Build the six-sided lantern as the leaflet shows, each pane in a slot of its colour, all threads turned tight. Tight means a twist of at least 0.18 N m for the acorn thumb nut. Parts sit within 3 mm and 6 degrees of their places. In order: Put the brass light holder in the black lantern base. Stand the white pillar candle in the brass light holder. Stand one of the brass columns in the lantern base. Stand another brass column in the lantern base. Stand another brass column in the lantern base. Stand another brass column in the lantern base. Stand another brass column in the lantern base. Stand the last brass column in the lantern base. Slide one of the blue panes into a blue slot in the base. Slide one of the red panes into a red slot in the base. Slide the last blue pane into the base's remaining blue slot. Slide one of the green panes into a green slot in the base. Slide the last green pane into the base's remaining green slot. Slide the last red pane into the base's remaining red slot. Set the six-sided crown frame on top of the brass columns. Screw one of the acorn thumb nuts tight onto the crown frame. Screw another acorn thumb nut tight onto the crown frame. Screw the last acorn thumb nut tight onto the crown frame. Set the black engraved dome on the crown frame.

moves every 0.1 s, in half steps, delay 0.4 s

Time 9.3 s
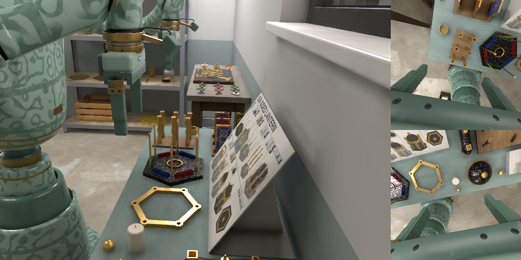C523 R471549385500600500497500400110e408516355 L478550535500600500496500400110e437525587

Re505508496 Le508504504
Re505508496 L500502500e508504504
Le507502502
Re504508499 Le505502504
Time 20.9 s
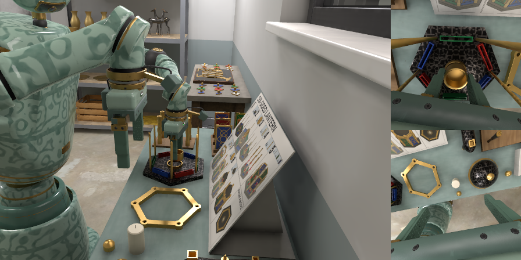C523 R471564385500600500497500400110e411530350 L487613476501600499474499403043e464547545

L487514502502500503500
L490516503
L496512501
L498512501
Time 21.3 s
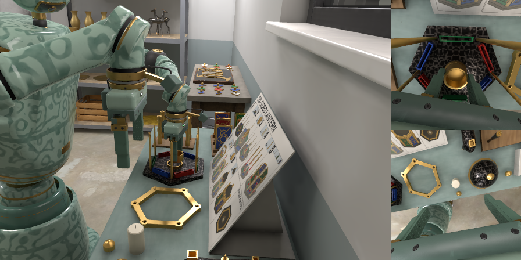C523 R471564385500600500497500400110e411530350 L487613476501600499474499403043e464548545

L498512501
L498508501
hold
hold
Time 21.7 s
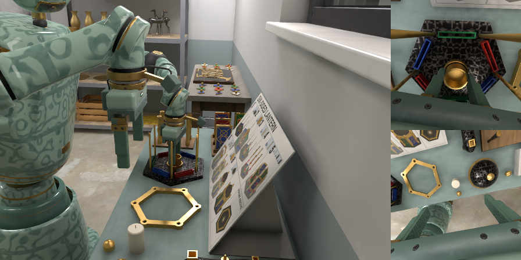C523 R471564385500600500497500400110e411530350 L485617477499600500474500403043e463549545

R499520498502500499460 L500500500500500500517
R498542497502498499460 L500496500
R496564498500498500464 L500470500
R497580500 L500436500
R497588500500498500500 L499412498
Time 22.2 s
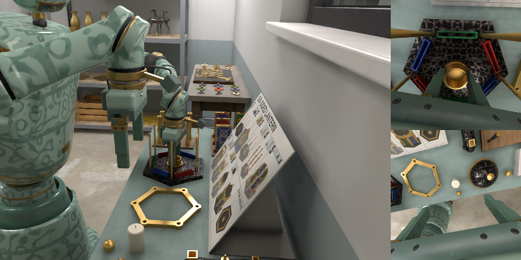C523 R471564385500600500497500400110e411530350 L485618477499600500474500403043e463550545

R497588500 L499398498
R500586500500498500500 L499392498
R500584500 L498392504
R498572501 L489402523
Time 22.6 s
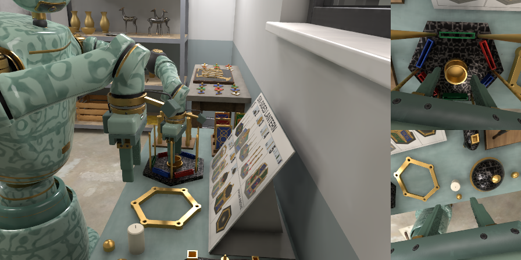C523 R471578385500600500497500400057e409535349 L485612477500600500474500403060e464546545

R498554501 L481416546
R500528503500498497500 L470440571
L463464589
R498498501500500500500 L459474597e473490599
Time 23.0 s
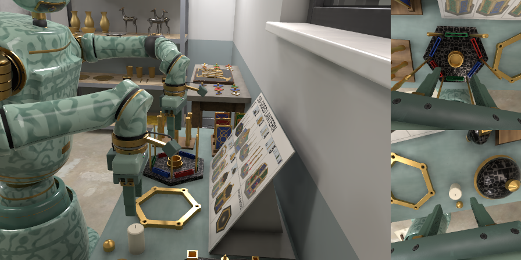C523 R471597385499600500499500400057e408542349 L485589477500600500474500403060e464531546

L459476600e466494599
L459476600
L459474597
L460476598501500502500
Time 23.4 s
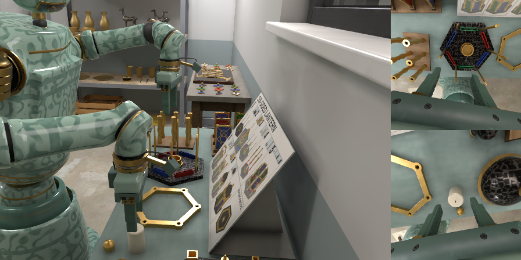C523 R470605385500600500500500400057e407544349 L480576491500600500474500404060e461521561

L460476598
L460476598
L459478597
L459490597
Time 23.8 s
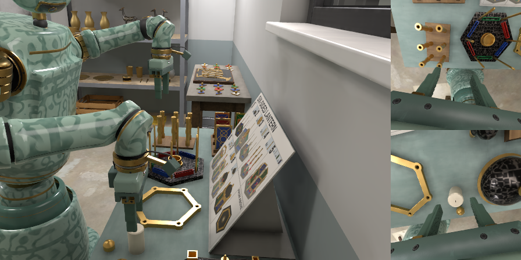C523 R470605385500600500500500400057e408544349 L471570512501600500474500403060e451519582

L461508593
L471532568
L484548539
L493536518
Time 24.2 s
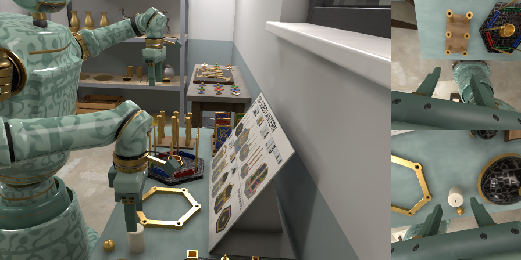C523 R470605385500600500500500400057e408544349 L463565533501600500474500403060e436518600

L496514505500500500500
hold
hold
R500526500
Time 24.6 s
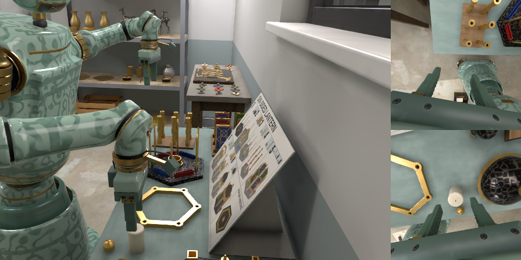C523 R470605385500600500500500400057e408544349 L457570548500600500474500404060e423525611

R500552500e504510502
R498556501
R498546501
R498526501 L498498501
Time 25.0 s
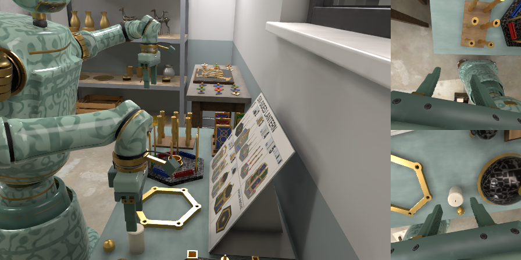C523 R470605385500600500500500400057e408544349 L457572548500600500474500404060e422526612

hold
hold
hold
hold
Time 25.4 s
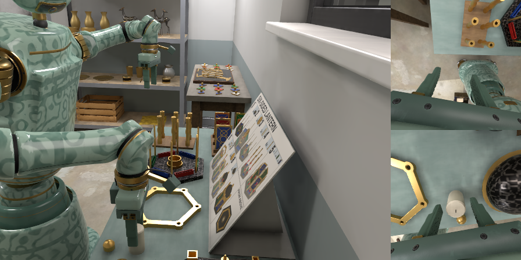C523 R470616385500600500500500400057e409547350 L457572548500600500474500404060e422526612

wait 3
R499498498500500500477
hold
hold
R500498500500500500497
R500482503
R500452507
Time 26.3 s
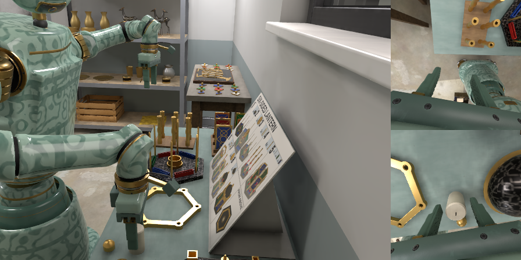C523 R470617385500600500500500400048e409547350 L457572549500600500474500404060e422526612

R503428520
R505416544
R509414563
R509414570500500500500
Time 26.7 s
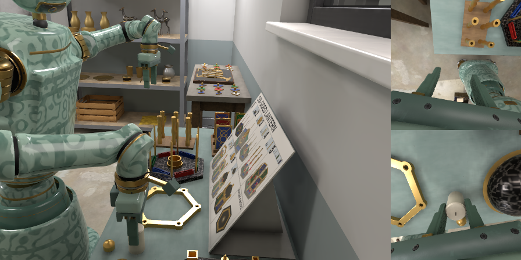C523 R470615385500600500500500400035e409547349 L457572548500600500474500404060e422526612

R511426579
R513448592
R514462601
R514468604
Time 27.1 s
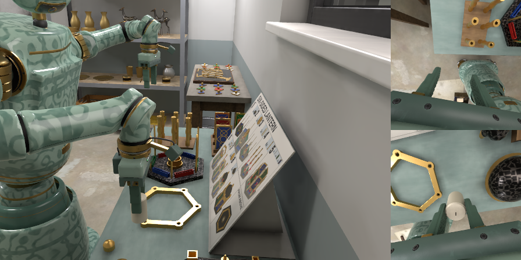C523 R472598393500600500500500400035e413542351 L457572549500600500474500404060e422526612

R514468604
R515468605
R516470607
R515470605
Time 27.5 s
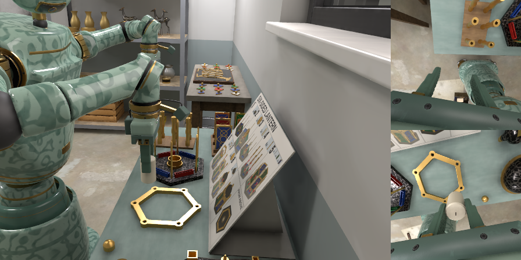C523 R475586413500600500500500400035e427537359 L457572549500600500474500404060e422526612

R514470604
R514468604
R514470604
R515472605
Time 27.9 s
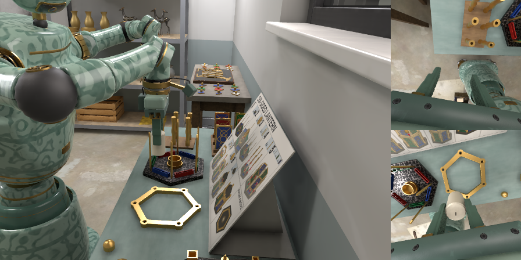C523 R478579436500600499499499400035e442531374 L457572549500600500474500404060e422526612

R515492598503500500500e528498589
R514530587e525528578
R510562562
R506582528
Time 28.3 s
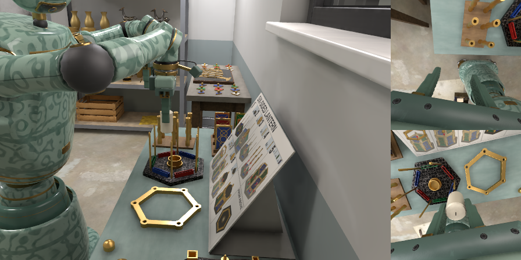C523 R482573459500600499499499400035e453523393 L457572549500600500474500404060e422526612

R502588506
R500590497
R499584498
R499576498
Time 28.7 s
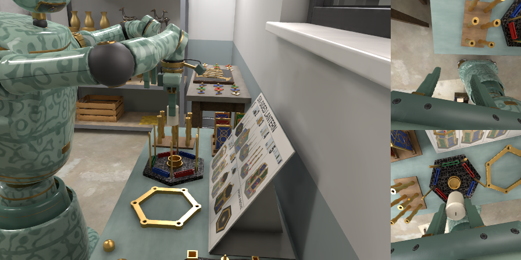C523 R484578477499600500499500400035e458527410 L457572549500600500474500404060e422526612

R499552498
R499522498
hold
hold
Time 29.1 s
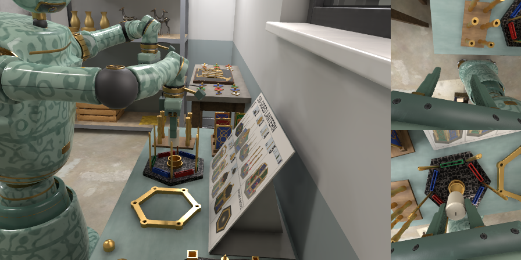C523 R485597478499600500499500400035e459540411 L457572549500600500474500404060e422526612

R502504496
R505512494
R504514495497500500500
R502514499
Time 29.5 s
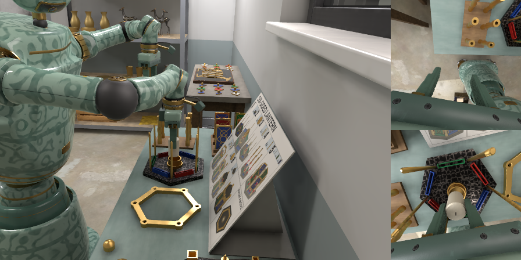C523 R485604478500600500500500400035e459544411 L457572549500600500474500404060e422526612

R498518501500500500500e497520502
R497524500
R499522498
R500516500
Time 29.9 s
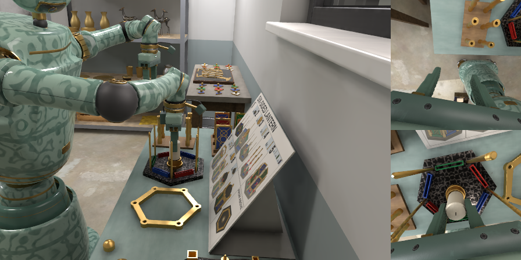C523 R486607477500600499500499400035e458546411 L457572549500600500474500404060e422526612

R498508501
hold
hold
R500500500
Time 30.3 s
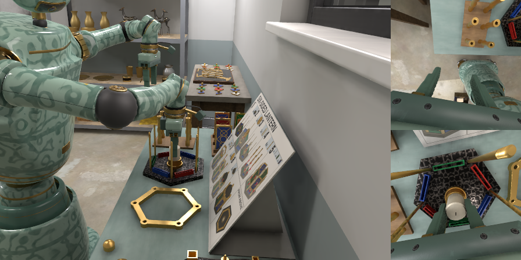C523 R485612477499600500500500400035e458549411 L457572549500600500474500404060e422526612

R500500500500500500517 L500494497500502500478
L505474489500508500500
R499496498 L509456476500516500500
R499470498 L521462450500524500500
R499438498 L532486429500532500500
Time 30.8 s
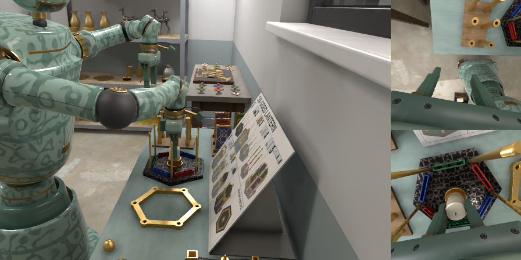C523 R485612478500600500500500400035e458550411 L457572549500600500474500404060e422526612

R500416500 L533526426500536500500
R499402498 L527562436500536500500
R498396494 L524580445499536498500e557558456
R497402482 L522582449499534498500
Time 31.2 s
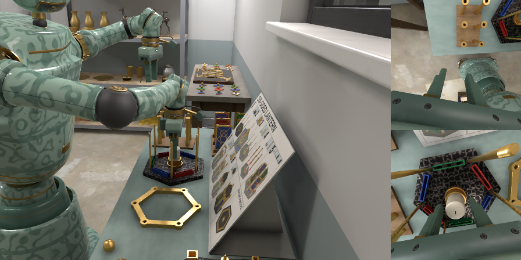C523 R485610477500600500500500400052e458549411 L459565543500600500463500407038e428521607

R499426451 L516574464499524498500
R498446420 L508562477499516498500
R498466402e474488417 L500534490499508498500
R499474397e469496416 L499510498
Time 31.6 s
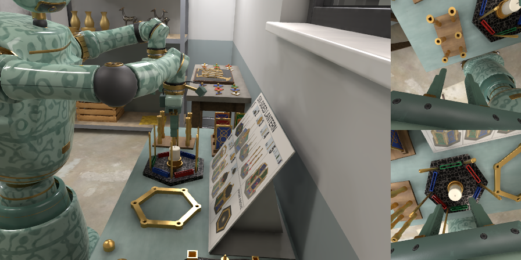C523 R485590477500600500499500400052e459535409 L466576528499600501439500421038e443527596

R499478397e464496420
R499476397e460494425
R499478397e457498427
R500478396 L500500500
